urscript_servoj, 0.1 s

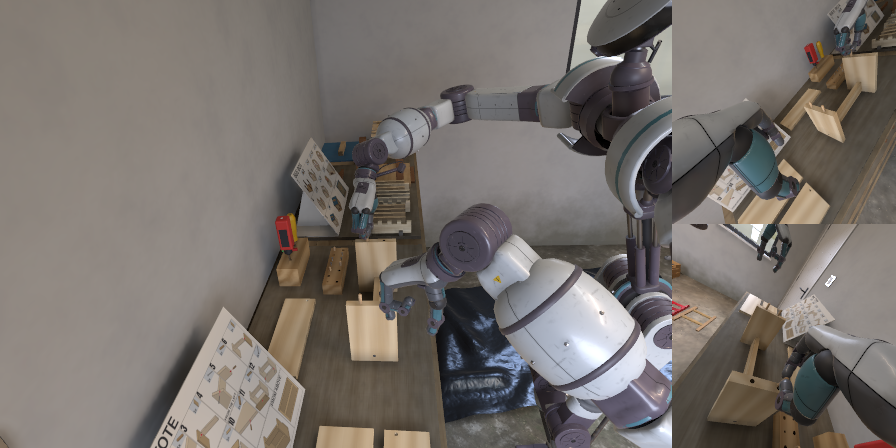R joints 87 55 -85 107 103 -44 -34, 634 -105 1036, 4 16 -99, 26 95 16, 0, tips 24 44 132, 27 68 135, 9 55 81. L joints 23 58 7 131 69 -88 9, 517 353 1136, 0 0 -100, -89 45 0, 41, tips 22 -16 154, 22 -100 155, 9 -54 93. Torso joints 545. Base. Camera 531 980 1704, 15 -86 -49, -99 -12 -9
servoj([1.5164, 0.9570, -1.4848, 1.8667, 1.8046, -0.7635, -0.5901]) # right
rq_move(255) # right
set_thumb([0.024, 0.044, 0.132]) # right
set_index([0.027, 0.068, 0.135]) # right
set_middle([0.009, 0.055, 0.081]) # right
servoj([0.4039, 1.0100, 0.1259, 2.2788, 1.2038, -1.5319, 0.1518]) # left
rq_move(167) # left
set_thumb([0.022, -0.016, 0.154]) # left
set_index([0.022, -0.100, 0.155]) # left
set_middle([0.009, -0.054, 0.093]) # left
set_torso([0.545])
set_base([0.000, 0.000, 0.0000])

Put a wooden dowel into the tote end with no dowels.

servoj([1.5136, 0.9560, -1.4853, 1.8655, 1.8030, -0.7612, -0.5915]) # right
rq_move(254) # right
set_thumb([0.025, 0.046, 0.132]) # right
set_index([0.028, 0.065, 0.134]) # right
set_thumb([0.022, -0.015, 0.154]) # left
set_base([0.000, 0.000, 0.0001])
